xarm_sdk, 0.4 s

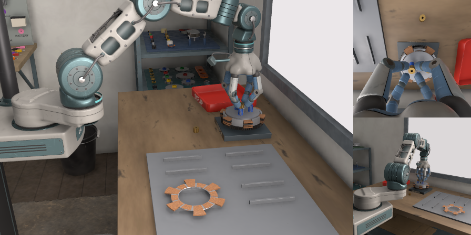R 675 23 115, 1 0 -100, 69 72 1, 25, tips 0 -22 157, 22 0 157, 0 22 157, -22 0 157. Base. Camera 355 -1121 582, 9 91 -41, 99 -11 -2
arm.set_servo_cartesian([675.1, 23.2, 115.0, 179.7, 0.2, 136.0])
arm.set_gripper_position(133)
arm.move_thumb(0.0, -22.2, 156.9)
arm.move_index(22.0, 0.0, 157.1)
arm.move_middle(0.0, 22.0, 157.0)
arm.move_ring(-22.0, 0.0, 157.1)
base.move(0.0, 0.0, 0.0)

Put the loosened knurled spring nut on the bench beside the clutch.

arm.set_servo_cartesian([674.8, 22.2, 114.9, 179.8, 0.3, 80.1])
arm.set_gripper_position(138)
arm.move_thumb(0.0, -22.7, 156.9)
arm.move_index(21.9, 0.0, 157.4)
arm.move_middle(0.0, 22.9, 156.9)
arm.move_ring(-21.8, 0.0, 157.1)
base.move(0.1, 0.0, 0.0)
